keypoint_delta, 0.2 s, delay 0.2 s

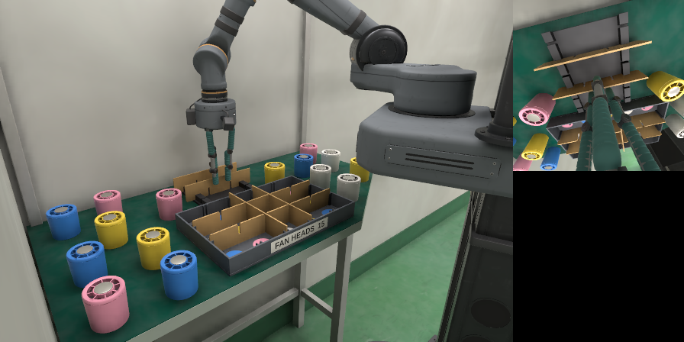R -102 337 837, 1 100 0, 37 0 93, 28. Base. Camera 389, 0 36 93, 100 1 0

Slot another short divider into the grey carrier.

R500508500510500526490500474
